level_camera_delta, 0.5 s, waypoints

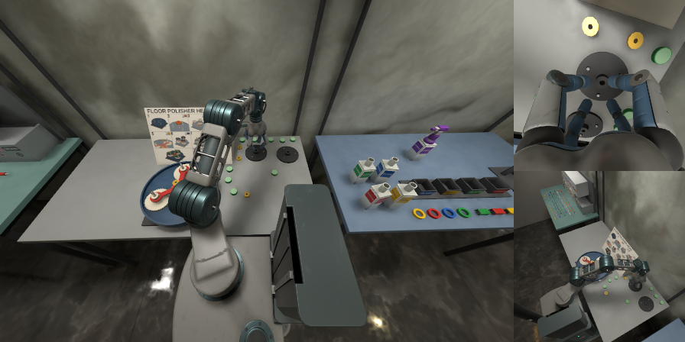R -6 661 709, 0 100 -1, 51 1 86, 46, tips 0 -33 157, 33 0 157, 0 33 157, -33 0 157. Base. Head -90 52. Camera 744, 0 79 62, 100 0 0

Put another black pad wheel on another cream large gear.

R501553507501496500501i500500500m500500500r500500500 B500500500 E501500
